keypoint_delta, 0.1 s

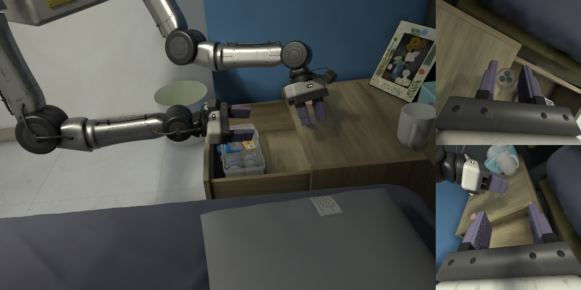R 22 491 742, 98 17 9, 2 36 -93, 60. L 201 522 785, 18 84 -51, -95 1 -33, 33. Camera 1100, -6 59 80, 99 10 0

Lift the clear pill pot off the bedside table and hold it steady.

R520525523502493496504470489 L483478502506500508446500480
